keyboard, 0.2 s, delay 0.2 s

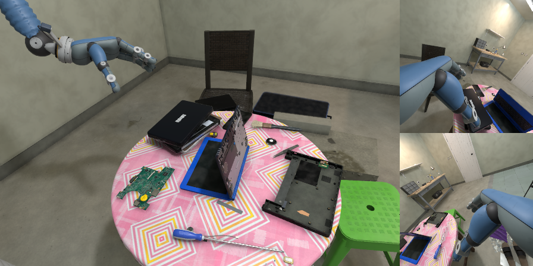R -117 389 30, 28 57 77, 93 4 -36, 154, tips 26 -17 196, 37 167 199, 7 168 200, -22 168 194. L -264 350 812, 70 59 -40, -56 12 -82, 154, tips 26 17 196, 37 -167 199, 7 -168 200, -22 -169 194. Camera 1298, -5 62 78, 100 7 0

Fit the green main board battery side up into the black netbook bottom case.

R> f9
